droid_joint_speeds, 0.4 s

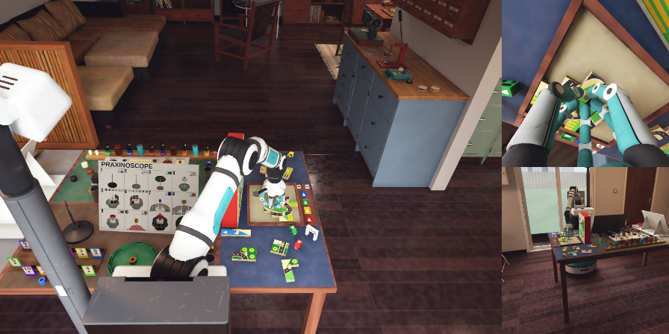R joints 26 57 73 0 47 -8, 656 -295 830, 4 -2 -100, 95 -31 5, 18, tips 0 -18 146, 17 -5 146, 10 13 147, -10 13 146, -17 -5 146. Torso joints 689. Base. Camera -452 -154 1880, 80 -3 -60, -2 -100 2

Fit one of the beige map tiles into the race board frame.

[0.04, -0.63, 0.90, -0.02, -0.26, -0.11, 0.85, 0.000, 0.000, 0.000, 0.000, 0.000, 0.000, 0.000, 0.000, 0.000, -0.001, 0.002, 0.000, 0.000, 0.000, 0.000, 0.000, 0.000, 0.000, 0.000]
